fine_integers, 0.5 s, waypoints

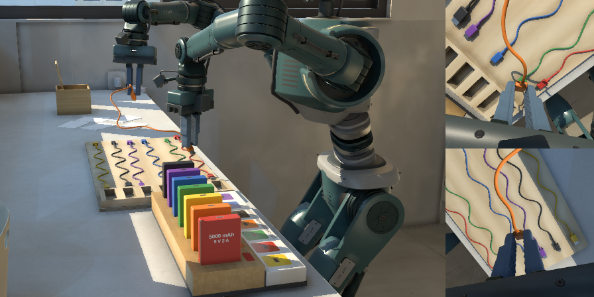R 515 -126 185, 6 14 -99, 98 -19 3, 12. L 384 140 107, 3 -2 -100, -73 -68 -1, 15. Base. Camera 482 1477 431, -13 -96 -25, -99 13 1
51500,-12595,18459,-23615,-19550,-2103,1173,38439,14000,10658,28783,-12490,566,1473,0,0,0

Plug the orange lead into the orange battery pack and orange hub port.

52707,-9685,21311,-23010,-17560,-4094,24,38365,14100,10974,28670,-11935,1176,17,1,4,0
